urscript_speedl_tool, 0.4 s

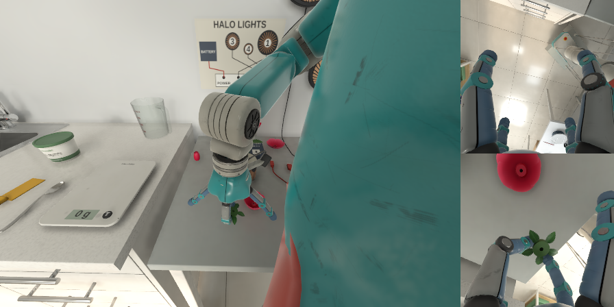R 0 297 209, 0 100 -1, -20 -1 -98, 16, tips 0 -15 123, 91 0 113, 0 14 124, -91 0 113. L -398 -140 -102, 0 100 0, 51 0 86, 126, tips 0 73 123, 73 0 123, 0 -73 123, -73 0 123. Base. Head -59 34. Camera 1226, 0 56 83, 100 0 0

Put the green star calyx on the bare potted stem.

speedl(in_tool([-0.146, -0.118, -0.150, 0.00, -0.01, 0.19]), a=5) # right
rq_move(253) # right
set_thumb([0.000, 0.000, 0.000]) # right
set_index([0.000, 0.000, 0.000]) # right
set_middle([0.000, 0.000, 0.000]) # right
set_ring([0.000, 0.000, 0.000]) # right
speedl(in_tool([0.000, 0.000, 0.000, 0.00, 0.00, 0.00]), a=5) # left
rq_move(0) # left
set_thumb([0.000, 0.000, 0.000]) # left
set_index([0.000, 0.000, 0.000]) # left
set_middle([0.000, 0.000, 0.000]) # left
set_ring([0.000, 0.000, 0.000]) # left
set_base([0.000, 0.000, 0.000])
set_head([0.00, 0.00])
